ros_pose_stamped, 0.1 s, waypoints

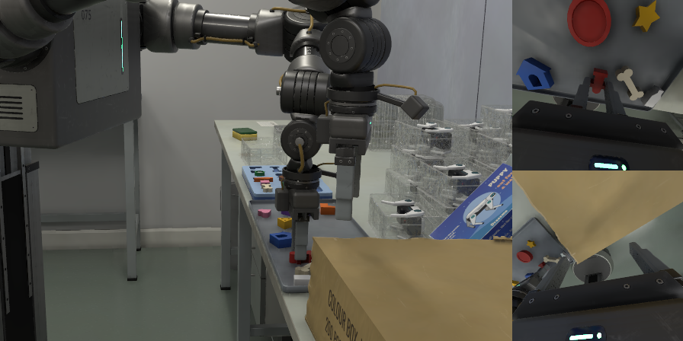R 582 -207 204, 0 0 -100, 0 -100 0, 110. L 476 63 30, -1 0 -100, 32 -95 0, 27. Camera 656 -1138 452, -21 95 -22, 98 22 2
right_pose: {position: {x: 0.5819, y: -0.2066, z: 0.2037}, orientation: {x: -1.000, y: 0.000, z: 0.000, w: 0.000}}
right_gripper: {position: 0.1100}
left_pose: {position: {x: 0.4756, y: 0.0631, z: 0.0298}, orientation: {x: 0.987, y: 0.161, z: -0.003, w: 0.001}}
left_gripper: {position: 0.0269}

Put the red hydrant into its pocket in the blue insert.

right_pose: {position: {x: 0.5818, y: -0.2067, z: 0.2039}, orientation: {x: -1.000, y: 0.000, z: 0.000, w: 0.000}}
left_pose: {position: {x: 0.4751, y: 0.0666, z: 0.0514}, orientation: {x: 0.986, y: 0.164, z: -0.002, w: 0.001}}
left_gripper: {position: 0.0001}
